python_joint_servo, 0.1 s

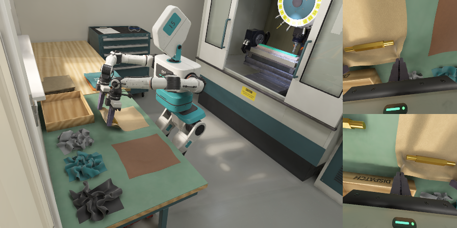R joints 98 22 -91 81 -96 87 -115, 574 -94 58, 24 -2 -97, 10 99 0, 2. L joints 111 20 -114 76 104 -70 46, 598 111 58, 24 -3 -97, 11 99 0, 2. Torso joints 228. Base. Camera 1026 1214 837, -54 -67 -51, -81 59 8
right.servo_j([1.702, 0.377, -1.584, 1.412, -1.674, 1.519, -2.001])
right.gripper.move(0.002)
left.servo_j([1.943, 0.353, -1.988, 1.328, 1.807, -1.226, 0.805])
left.gripper.move(0.002)
torso.move(0.228)
base.move(0.000, 0.000, 0.000)

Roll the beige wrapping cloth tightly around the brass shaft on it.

right.servo_j([1.726, 0.420, -1.590, 1.554, -1.722, 1.510, -1.900])
right.gripper.move(0.000)
left.servo_j([2.007, 0.419, -2.012, 1.507, 1.732, -1.161, 0.929])
left.gripper.move(0.000)
